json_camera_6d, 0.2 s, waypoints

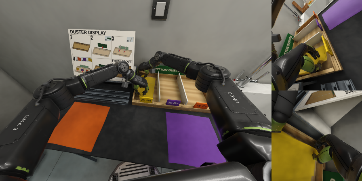R 55 -117 751, 3 52 85, -93 -29 21, 23, tips 15 29 124, 24 64 125, 7 69 126, -10 41 66, -21 40 59. L 34 16 625, 2 65 76, -100 4 -1, 21, tips 15 -29 124, 24 -64 125, 6 -65 125, -10 -40 66, -22 -40 59. Base. Head -8 47. Camera 508, 0 -68 -73
{"right": {"position": [0.055, -0.117, 0.751], "rotation": [-0.361, 0.801, -0.478, -0.932, -0.294, 0.211], "gripper": 0.023, "thumb": [0.015, 0.029, 0.124], "index": [0.024, 0.064, 0.125], "middle": [0.007, 0.069, 0.126], "ring": [-0.010, 0.041, 0.066], "little": [-0.021, 0.040, 0.059]}, "left": {"position": [0.034, 0.016, 0.625], "rotation": [0.039, 0.755, -0.655, -0.999, 0.041, -0.012], "gripper": 0.021, "thumb": [0.015, -0.029, 0.124], "index": [0.024, -0.064, 0.125], "middle": [0.006, -0.065, 0.125], "ring": [-0.010, -0.040, 0.066], "little": [-0.022, -0.040, 0.059]}, "base": [0.000, 0.000, 0.000], "head": [-0.140, 0.819]}

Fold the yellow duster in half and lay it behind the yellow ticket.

{"right": {"position": [0.055, -0.136, 0.730], "rotation": [-0.358, 0.802, -0.478, -0.933, -0.291, 0.211], "gripper": 0.024, "thumb": [0.015, 0.029, 0.124], "index": [0.023, 0.064, 0.125], "middle": [0.007, 0.069, 0.127], "ring": [-0.010, 0.041, 0.066], "little": [-0.022, 0.040, 0.059]}, "left": {"position": [0.034, -0.002, 0.605], "rotation": [0.040, 0.755, -0.654, -0.999, 0.042, -0.012], "gripper": 0.021, "thumb": [0.015, -0.028, 0.125], "index": [0.024, -0.065, 0.125], "middle": [0.006, -0.065, 0.125], "ring": [-0.010, -0.040, 0.066], "little": [-0.022, -0.040, 0.059]}, "base": [0.000, 0.000, 0.000], "head": [-0.140, 0.819]}
